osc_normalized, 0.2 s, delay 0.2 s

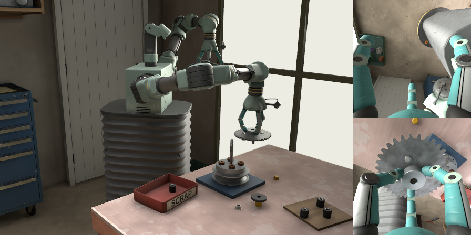R 519 -254 203, -1 0 -100, -64 -76 1, 40, tips 0 -26 144, 27 13 146, -25 12 146. L 292 249 398, 0 0 -100, 0 -100 0, 142, tips 0 82 147, 71 -41 147, -71 -41 147. Base. Camera 442 -1701 636, -16 95 -26, 99 17 0

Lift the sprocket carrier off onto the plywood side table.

[0.125, 0.146, -0.232, 0.000, 0.000, 0.000, 0.65, 0.000, 0.000, 0.000, 0.000, 0.000, 0.000, 0.000, 0.000, 0.000, 0.000, 0.000, 0.000, 0.000, 0.000, 0.000, -1.00, 0.000, 0.000, 0.000, 0.000, 0.000, 0.000, 0.000, 0.000, 0.000, 0.000, 0.000, 0.000]
